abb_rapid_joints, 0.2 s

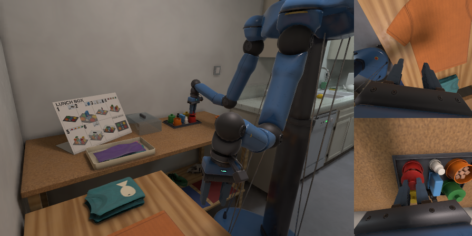R joints 48 14 98 0 -105 0, 385 -552 94, 7 -8 -99, 74 68 0, 19. L joints 46 15 102 5 -111 -128, 404 529 126, 12 1 -99, 99 10 12, 47. Torso joints 766. Base. Camera 516 1020 516, -1 -96 -29, -100 0 2
T_ROB_R: MoveAbsJ [47.8,13.6,97.7,-0.1,-105.3,-0.3], vmax, fine, tool0;
T_ROB_R: g_MoveTo 19.2;
T_ROB_L: MoveAbsJ [46.3,14.8,101.7,4.9,-111.0,-128.5], vmax, fine, tool0;
T_ROB_L: g_MoveTo 47.0;
Set_torso [765.8];
Set_base [0.0,0.0,0.0];

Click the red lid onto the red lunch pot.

T_ROB_R: MoveAbsJ [47.7,13.6,96.8,-0.1,-104.4,-0.2], vmax, fine, tool0;
T_ROB_R: g_MoveTo 13.4;
